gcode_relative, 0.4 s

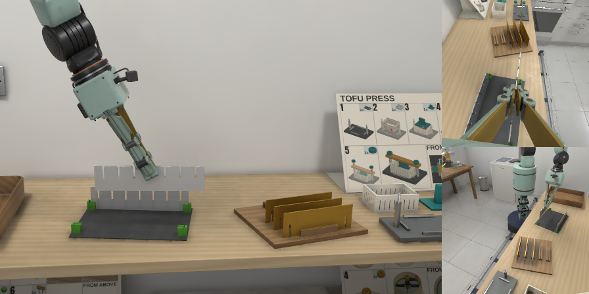R 13 -815 158, -30 -38 -87, -77 64 -1, 2. Base. Camera -1032 -111 553, 72 -64 -26, -66 -75 2

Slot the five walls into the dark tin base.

G91 G1 X14.8 Y37.0 Z-49.7 A-0.1 B0.3 C-1.7 S0.0
